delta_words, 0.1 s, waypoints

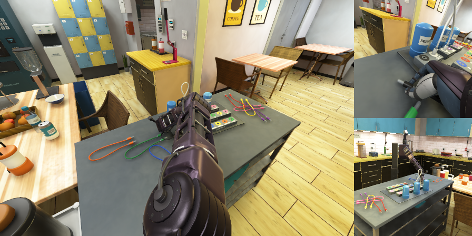R -93 585 656, -40 88 26, 54 0 84, 3, tips 14 28 104, 13 52 105, 6 36 58, -9 35 51, -18 34 46. Base. Head -78 37. Camera 597, 0 60 80, 100 0 0

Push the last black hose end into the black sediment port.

R down 1 tipright 1 close 3t499505499i501497499m500500502r500499501l500499500 B500500500 E502500
